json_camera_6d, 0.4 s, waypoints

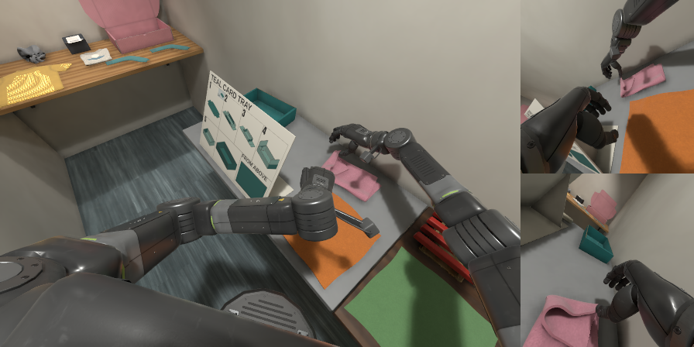R 286 -100 779, -20 32 93, -50 -85 18, 43, tips 15 17 125, 21 76 126, 4 76 126, -13 76 122, -28 79 110. L 152 54 574, 3 36 93, -38 87 -32, 40, tips 15 -19 124, 21 -74 125, 4 -75 125, -13 -75 121, -27 -76 109. Base. Head 14 52. Camera 1442, 0 -61 -79
{"right": {"position": [0.286, -0.100, 0.779], "rotation": [-0.840, 0.430, -0.332, -0.504, -0.845, 0.180], "gripper": 0.043, "thumb": [0.015, 0.017, 0.125], "index": [0.021, 0.076, 0.126], "middle": [0.004, 0.076, 0.126], "ring": [-0.013, 0.076, 0.122], "little": [-0.028, 0.079, 0.110]}, "left": {"position": [0.152, 0.054, 0.574], "rotation": [0.925, 0.345, -0.160, -0.379, 0.867, -0.322], "gripper": 0.040, "thumb": [0.015, -0.019, 0.124], "index": [0.021, -0.074, 0.125], "middle": [0.004, -0.075, 0.125], "ring": [-0.013, -0.075, 0.121], "little": [-0.027, -0.076, 0.109]}, "base": [0.000, 0.000, 0.000], "head": [0.245, 0.909]}

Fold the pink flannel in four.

{"right": {"position": [0.288, -0.100, 0.771], "rotation": [-0.839, 0.431, -0.333, -0.505, -0.844, 0.180], "gripper": 0.044, "thumb": [0.015, 0.017, 0.125], "index": [0.021, 0.076, 0.125], "middle": [0.004, 0.076, 0.126], "ring": [-0.013, 0.077, 0.122], "little": [-0.028, 0.079, 0.110]}, "left": {"position": [0.152, 0.054, 0.574], "rotation": [0.925, 0.345, -0.160, -0.379, 0.867, -0.322], "gripper": 0.040, "thumb": [0.015, -0.020, 0.124], "index": [0.021, -0.074, 0.125], "middle": [0.004, -0.074, 0.125], "ring": [-0.013, -0.074, 0.121], "little": [-0.027, -0.077, 0.109]}, "base": [0.000, 0.000, 0.000], "head": [0.249, 0.908]}
